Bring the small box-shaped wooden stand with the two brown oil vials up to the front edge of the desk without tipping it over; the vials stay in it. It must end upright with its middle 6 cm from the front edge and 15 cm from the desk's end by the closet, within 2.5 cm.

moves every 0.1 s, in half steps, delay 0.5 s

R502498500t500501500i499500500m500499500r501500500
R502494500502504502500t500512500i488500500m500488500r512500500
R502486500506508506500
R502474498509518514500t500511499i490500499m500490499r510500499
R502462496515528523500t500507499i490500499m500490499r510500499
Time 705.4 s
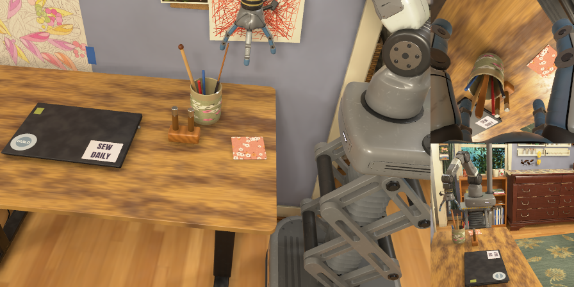C542 R526652519500600500491500400126t500427623i572500623m500572623r428500623e573560483

R503460488517536529500t500506500i496500500m500496500r504500500
R501462480516540535500t500505500i495500500m500495500r505500500
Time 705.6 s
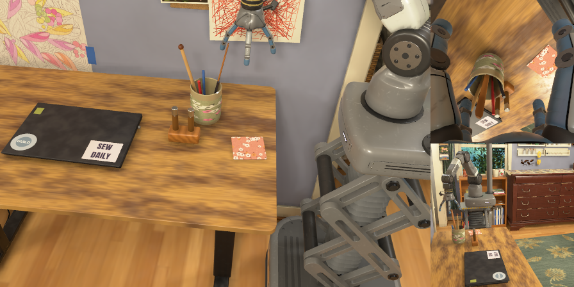C542 R526652519500600500490500400126t500428623i571500623m500571623r429500623e573560483

R499470470512542537500i499500500m500499500r501500500
R498482460506540538500t500504501i483500500m500483500r517500500
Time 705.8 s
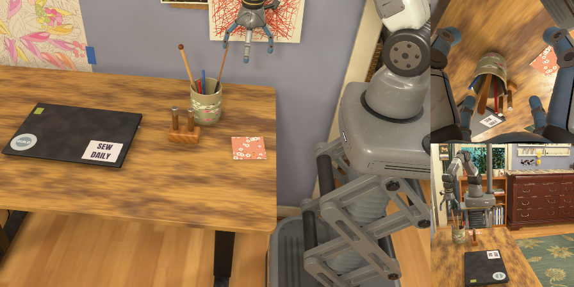C542 R526650519496600503486503401110t500438624i561500624m500561624r439500624e574559482

R496496452500538540500t500501500i497500500m500497500r503500500
R495506448494536540500t500503500i493500500m500493500r507500500
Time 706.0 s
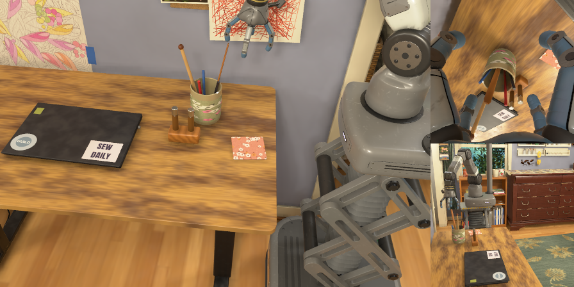C542 R526645518485598512470507405099t500444623i556500623m500556623r444500623e581553476

R493516446488532537500t500501500i505500500m500505500r495500500
R491526443484530535500
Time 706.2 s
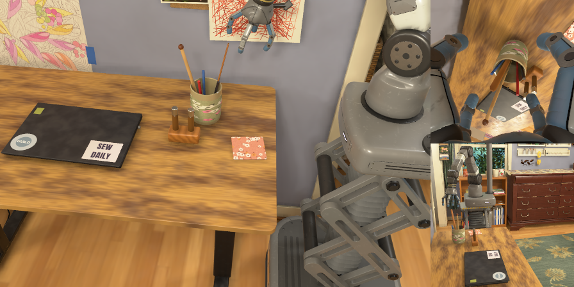C542 R525642515474595520455507411095t500446623i555500623m500555623r445500623e586549471

R489536441478530533500
R489542439472528533500
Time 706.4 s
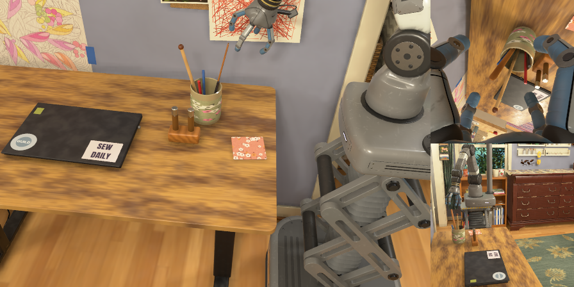C542 R525641510464590525442499418086t500448624i547500623m500547623r453500623e590547467

R487546439468526530500
R489552445467528528500
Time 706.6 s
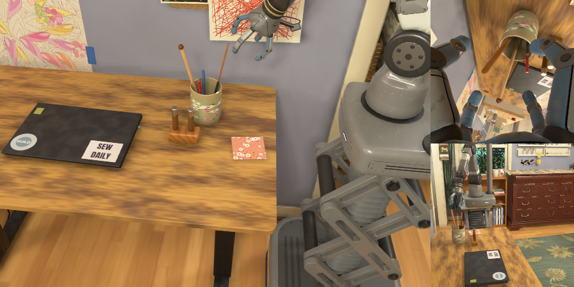C542 R524643504454585527434487426086t500449623i548500623m500548623r452500623e591546465

R486556451463528526500
R486556455461528526500
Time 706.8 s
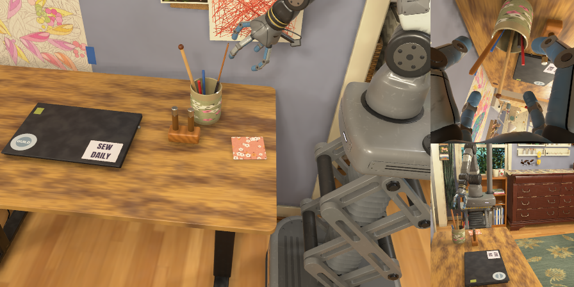C542 R522647499447581527428474436089t500449624i551500624m500551624r449500624e589546465

R486558459457528526500
R486558465455530526500
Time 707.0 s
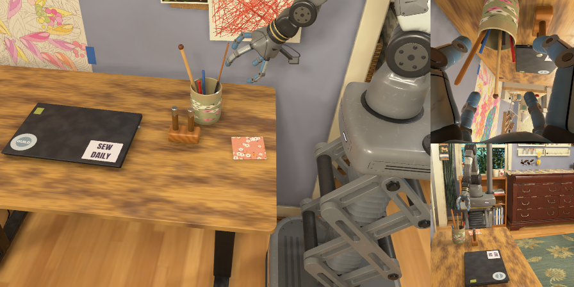C542 R521652492441577523426459447090t500449624i551500623m500551623r449500623e585548465

R485558471455530526500
R485556477453530528500
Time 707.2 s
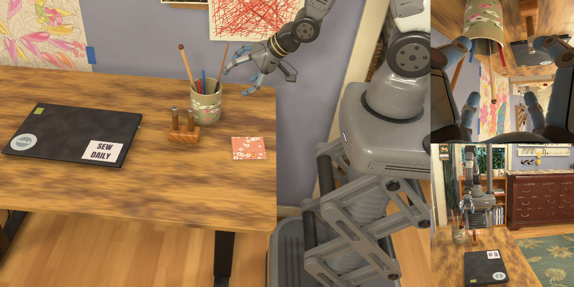C542 R519658486435574520426445461090t500449624i551500623m500551623r449500623e578552467

R483552483450532532500
R485548487448532534500
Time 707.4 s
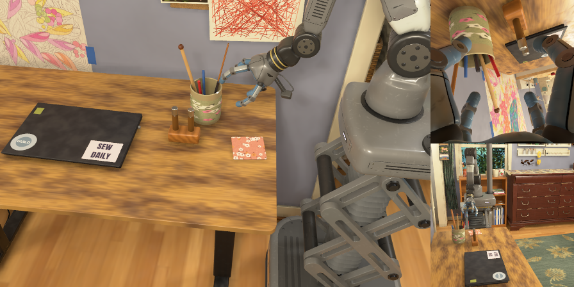C542 R517664481430570515428434478090t500449624i551500623m500551623r449500623e570557468

R484544491448530535500
R484538497448526535500
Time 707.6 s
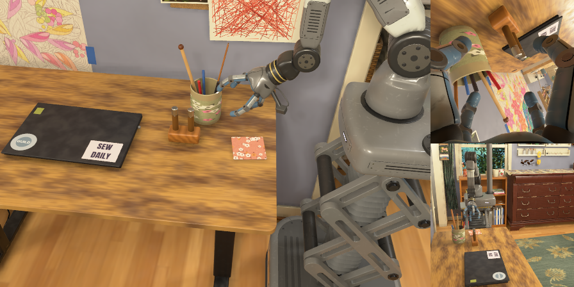C542 R515671478426566512434425498090t500449624i551500623m500551623r449500623e561565470

R486530501452522536500
R488522501460518534500
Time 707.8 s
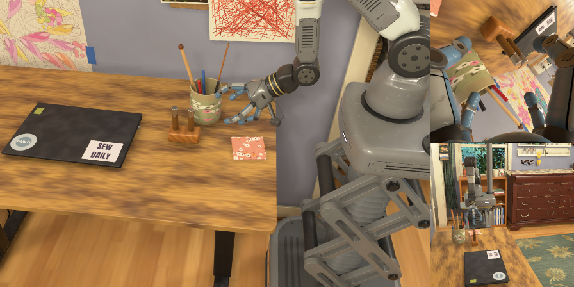C542 R513677476420559510444420520090t500449624i551500623m500551623r449500623e554575472

R492514502471514529500
R496506502479508519500
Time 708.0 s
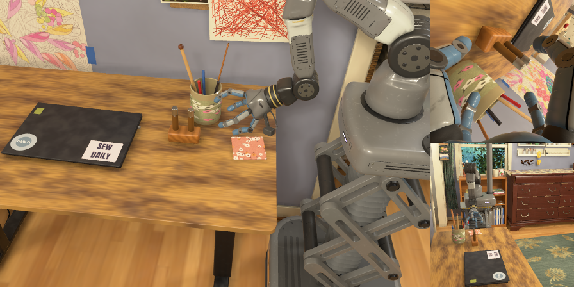C542 R511682475414550509457419541090t500449624i551500623m500551623r449500623e549586473

R498502502487504511500
hold
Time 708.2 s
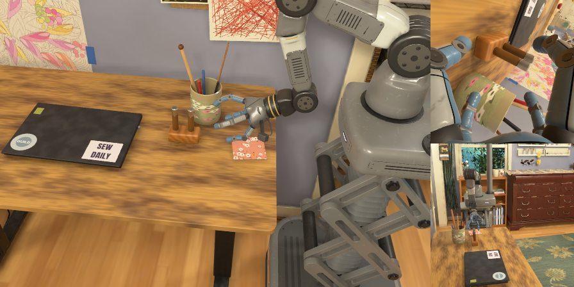C542 R509685475409540508472424558090t500449624i551500623m500551623r449500623e546596475

hold
hold
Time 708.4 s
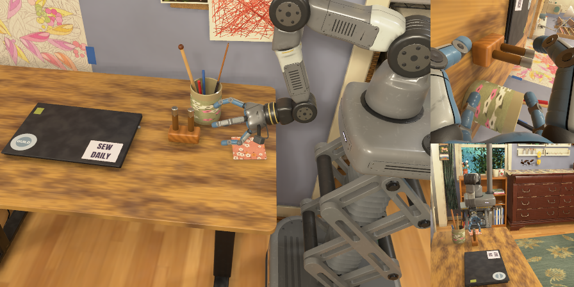C542 R508687475405530509484429568090t500449624i551500623m500551623r449500623e545604475

hold
hold
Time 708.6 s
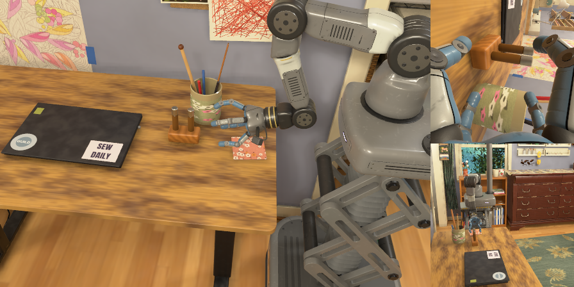C542 R507687475404526509488432572090t500449624i551500623m500551623r449500623e545606476

R502496502
hold
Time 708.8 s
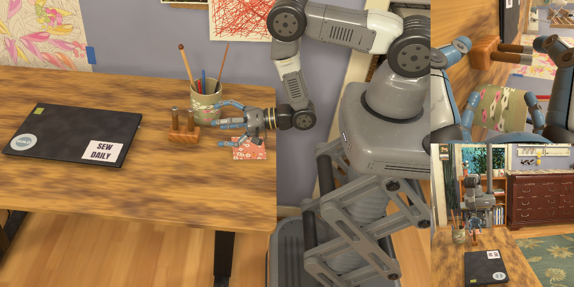C542 R507687475404526509488432572090t500449624i551500623m500551623r449500623e545607476

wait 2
R496498504
R488500509
R477504517
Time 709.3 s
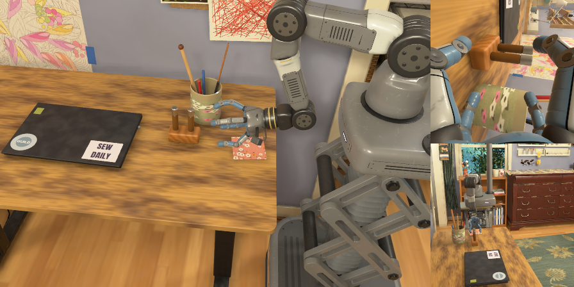C542 R507687475404526509488432572090t500449624i551500623m500551623r449500623e545606476

R465508520
R453510522
R445512521
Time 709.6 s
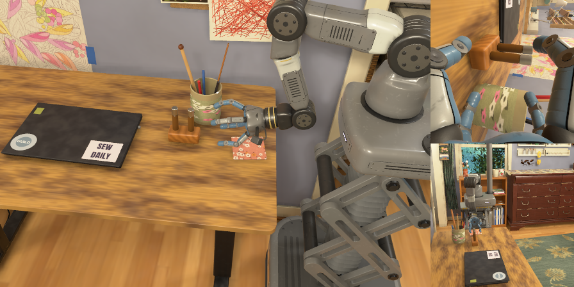C542 R507687475404526509488432572090t500449624i551500623m500551623r449500623e545606476

R439514515
R439514509
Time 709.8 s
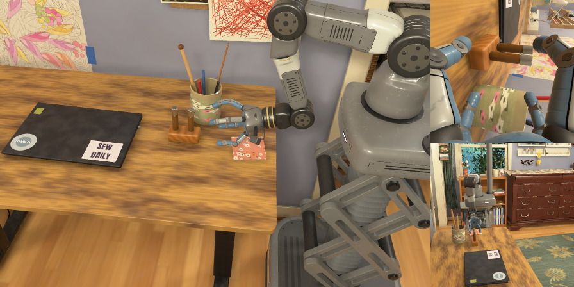C542 R505687476404526509488432572090t500449624i551500623m500551623r449500623e545606477

R446514505
R456510506
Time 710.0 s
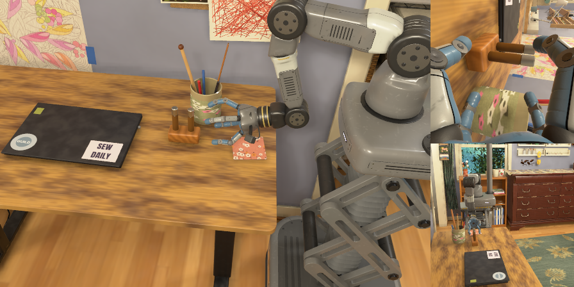C542 R501689479404526509488432572090t500449624i551500623m500551623r449500623e545607477

R468506504
R482504503
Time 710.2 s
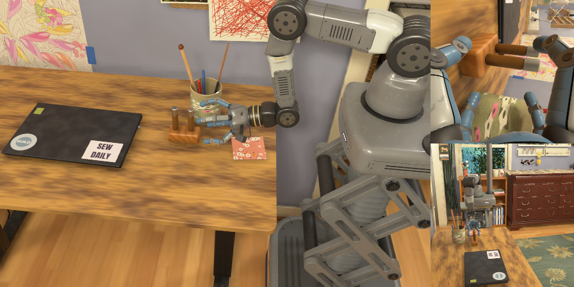C542 R494690481404526509488432572090t500449624i551500623m500551623r449500623e545608477

R492500502
hold
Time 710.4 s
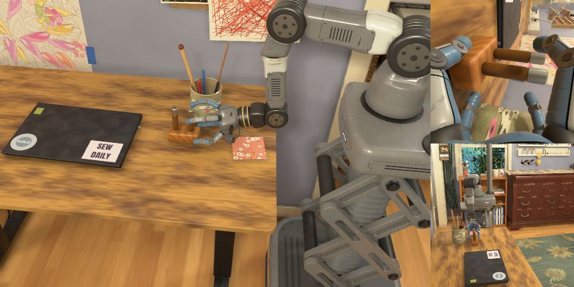C542 R487692482404526509488432572090t500449624i551500623m500551623r449500623e544610475

hold
R502498500
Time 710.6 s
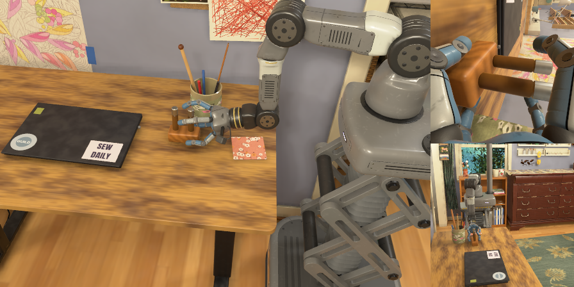C542 R483693482404526509488432572090t500449624i551500623m500551623r449500623e544611475

Rt500507500i495500500m500495500r505500500
Rt500513500i489500500m500489500r511500500
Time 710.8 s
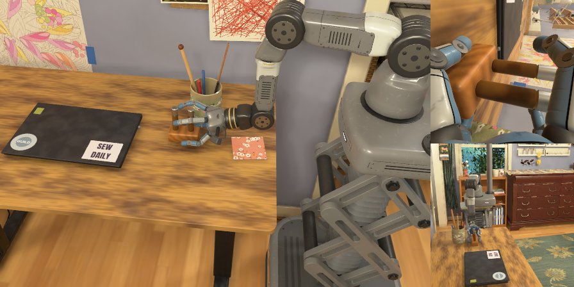C542 R481694482404526509488432572090t500449624i551500623m500551623r449500623e544611474

Ri489500500m500489500r511500500
Rt500509500i488500500m500488500r512500500
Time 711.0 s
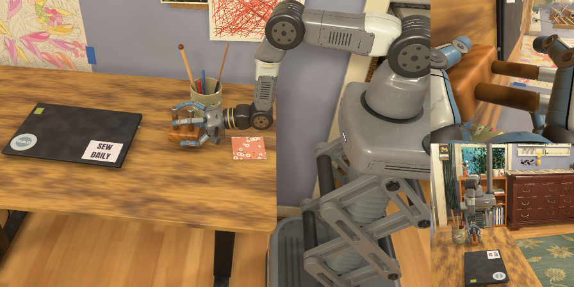C542 R481694482404526509488432572090t500449624i551500623m500551623r449500623e544611474

Ri488500500m500488500r512500500
Rt500500499i495500500m500495500r500500499
Rt500500499i495500499m500495499r498500499
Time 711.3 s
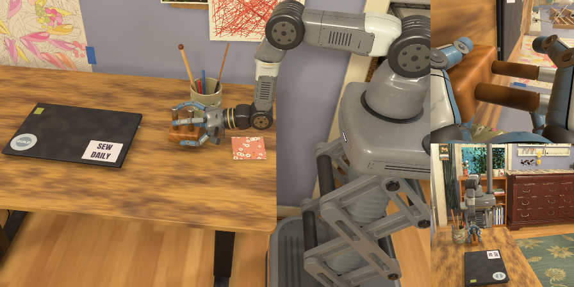C542 R481694482404526509488432572080t500455624i547500624m500547624r453500624e544611474

Rt500506499i496500499m500496499r506500499
Rt500510498i491500497m500491497r514500497
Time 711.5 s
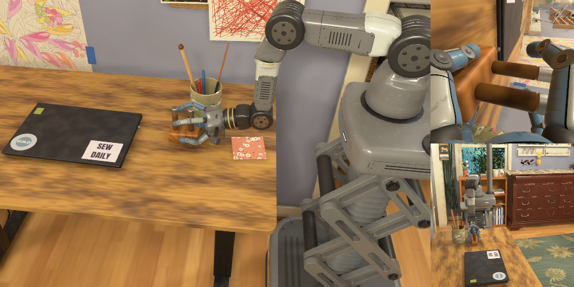C542 R481694482404526509488432572067t500461624i541500624m500541624r459500624e544611474

Rt500512497i488500496m500488496r518500496
hold
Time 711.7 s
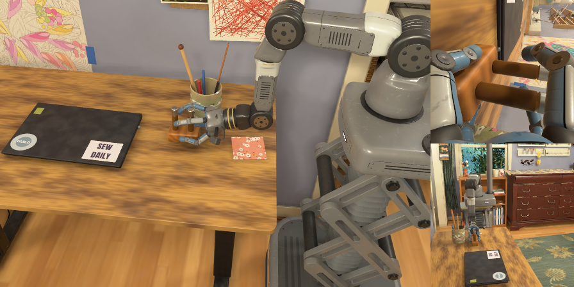C542 R481694482404526509488432572061t500461624i535500624m500535624r461500624e544611474

Rt500510498i495500499m500495499
hold
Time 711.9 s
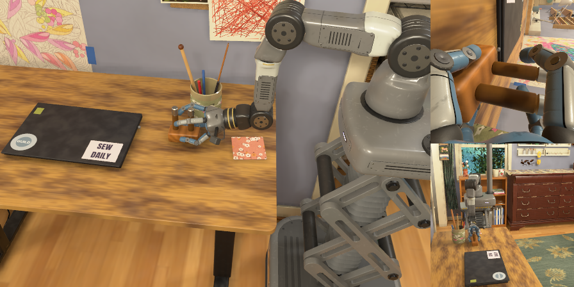C542 R481694482404526509488432572059t500461623i533500623m500533623r459500623e544611474

Rt500509498
hold
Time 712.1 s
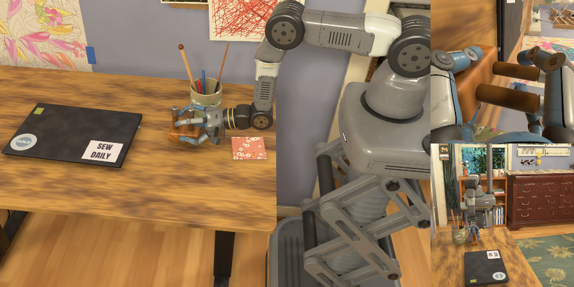C542 R481694482404526509488432572051t500463623i527500621m500527621r461500623e544611474

hold
R504496492
